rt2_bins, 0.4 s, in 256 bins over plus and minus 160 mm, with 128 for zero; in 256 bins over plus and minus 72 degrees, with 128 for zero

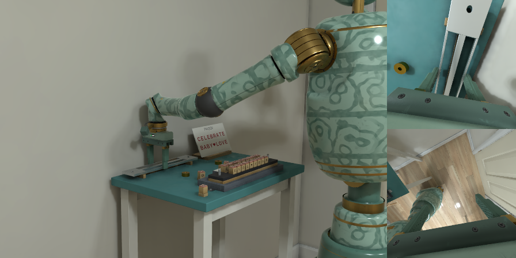R 339 -457 342, 0 0 -100, 0 -100 0, 110. L 580 383 26, 0 0 -100, 98 20 0, 60. Base. Camera -787 1314 438, 77 -62 -17, -62 -78 1

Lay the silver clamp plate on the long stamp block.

0 128 128 128 128 128 128 0 121 127 160 128 128 128 140 128 128 128
